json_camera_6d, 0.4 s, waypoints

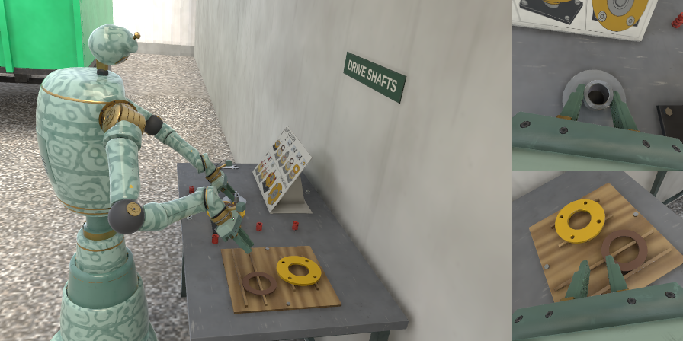R -25 247 1372, 62 76 21, -15 38 -91, 27. L -97 116 1860, 63 70 32, 2 41 -91, 41. Base. Camera 890, 10 -91 -40
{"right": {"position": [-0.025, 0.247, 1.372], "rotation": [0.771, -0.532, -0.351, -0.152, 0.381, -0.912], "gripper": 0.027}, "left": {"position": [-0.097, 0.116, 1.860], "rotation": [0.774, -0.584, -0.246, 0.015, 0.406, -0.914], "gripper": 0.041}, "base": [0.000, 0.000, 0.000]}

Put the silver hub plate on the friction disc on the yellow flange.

{"right": {"position": [-0.025, 0.247, 1.372], "rotation": [0.770, -0.532, -0.351, -0.151, 0.382, -0.912], "gripper": 0.027}, "left": {"position": [-0.094, 0.082, 1.843], "rotation": [0.773, -0.574, -0.271, -0.019, 0.407, -0.913], "gripper": 0.030}, "base": [0.000, 0.000, 0.000]}
